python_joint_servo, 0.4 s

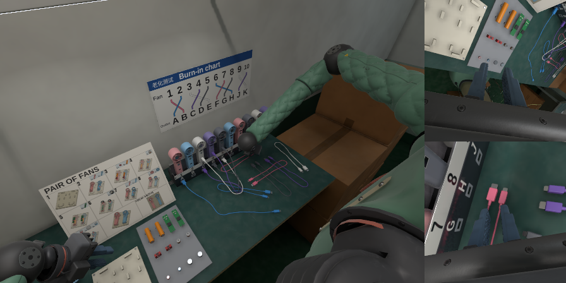R joints 88 35 -128 110 -130 84 -26, 697 -243 42, 31 -51 -80, -89 -44 -6, 18. L joints 108 104 -118 126 -75 66 -147, 486 514 254, 14 -48 -87, 24 -83 50, 24. Torso joints 796. Base. Camera 122 372 842, 64 -40 -66, -57 -82 -5
right.servo_j([1.544, 0.615, -2.232, 1.926, -2.270, 1.474, -0.446])
right.gripper.move(0.018)
left.servo_j([1.882, 1.818, -2.059, 2.201, -1.311, 1.144, -2.563])
left.gripper.move(0.024)
torso.move(0.796)
base.move(0.000, 0.000, 0.000)

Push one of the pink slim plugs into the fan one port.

right.servo_j([1.490, 0.597, -2.214, 1.888, -2.314, 1.493, -0.547])
left.servo_j([1.883, 1.820, -2.057, 2.204, -1.312, 1.146, -2.561])
torso.move(0.795)
